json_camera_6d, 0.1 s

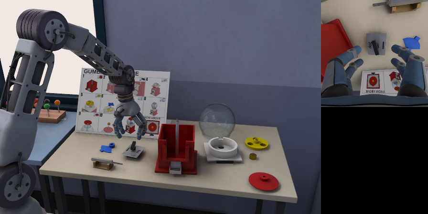R -115 109 1296, 12 92 38, -92 -3 38, 69, tips 18 -38 147, 18 48 147, -18 51 147, -18 -38 146. Base. Camera 728, -1 -91 -41
{"arm": {"position": [-0.115, 0.109, 1.296], "rotation": [-0.363, 0.396, -0.844, -0.924, -0.033, 0.382], "gripper": 0.069, "thumb": [0.018, -0.038, 0.147], "index": [0.018, 0.048, 0.147], "middle": [-0.018, 0.051, 0.147], "ring": [-0.018, -0.038, 0.146]}, "base": [0.000, 0.000, 0.000]}

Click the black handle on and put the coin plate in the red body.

{"arm": {"position": [-0.112, 0.117, 1.299], "rotation": [-0.370, 0.384, -0.846, -0.929, -0.129, 0.348], "gripper": 0.070, "thumb": [0.018, -0.038, 0.147], "index": [0.018, 0.047, 0.147], "middle": [-0.018, 0.051, 0.147], "ring": [-0.018, -0.038, 0.147]}, "base": [0.000, 0.000, 0.000]}
